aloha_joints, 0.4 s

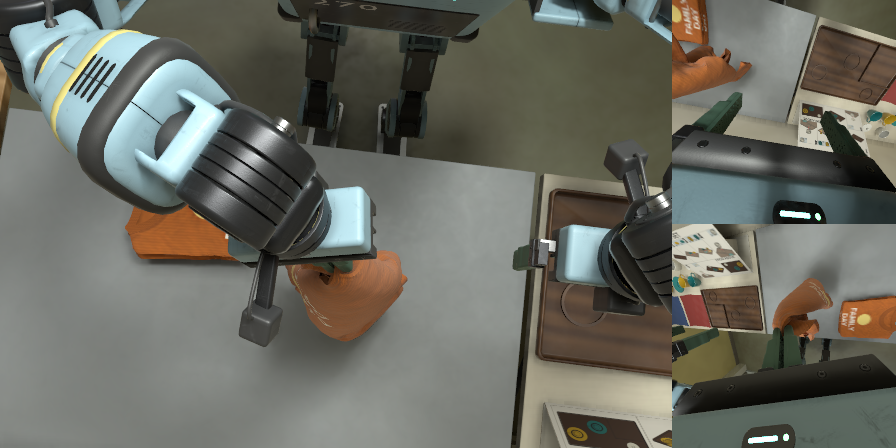R joints 141 15 -81 68 -62 97 55, 471 -17 1381, 16 31 -94, 17 -94 -29, 3. L joints 143 36 -90 82 -61 115 -128, 446 228 1336, 0 0 -100, 0 100 0, 110. Torso joints 483. Base. Camera 509 -16 2002, -11 -1 -99, -12 99 0
[2.504, 0.635, -1.575, 1.428, -1.067, 2.011, -2.235, 1.00, 2.466, 0.257, -1.412, 1.191, -1.075, 1.698, 0.958, 0.03, 0.483, 0.000, 0.000, 0.000]

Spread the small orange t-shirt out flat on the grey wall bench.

[2.504, 0.635, -1.575, 1.428, -1.067, 2.011, -2.235, 1.00, 2.484, 0.275, -1.425, 1.210, -1.043, 1.662, 1.211, 0.01, 0.483, 0.000, 0.000, 0.000]
